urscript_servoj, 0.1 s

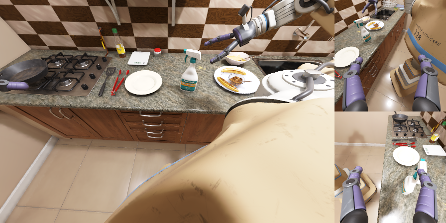R joints 79 113 -61 99 -62 52 147, 304 -500 326, 59 60 -53, 71 -71 -2, 126, tips 0 -74 146, 0 74 147. L joints 94 37 -52 96 -78 48 155, 324 80 408, -31 -81 -50, -94 34 2, 126, tips 0 75 146, 0 -74 147. Torso joints 534. Camera 72 -51 554, 44 -39 -81, -67 -74 0
servoj([1.3731, 1.9767, -1.0580, 1.7358, -1.0817, 0.9133, 2.5673]) # right
rq_move(0) # right
set_thumb([0.000, -0.074, 0.146]) # right
set_index([0.000, 0.074, 0.147]) # right
servoj([1.6424, 0.6499, -0.9035, 1.6840, -1.3588, 0.8446, 2.7118]) # left
rq_move(0) # left
set_thumb([0.000, 0.075, 0.146]) # left
set_index([0.000, -0.074, 0.147]) # left
set_torso([0.534])

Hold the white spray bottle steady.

servoj([1.3717, 1.9768, -1.0558, 1.7351, -1.0834, 0.9147, 2.5679]) # right
servoj([1.6434, 0.6496, -0.9046, 1.6830, -1.3599, 0.8454, 2.7114]) # left
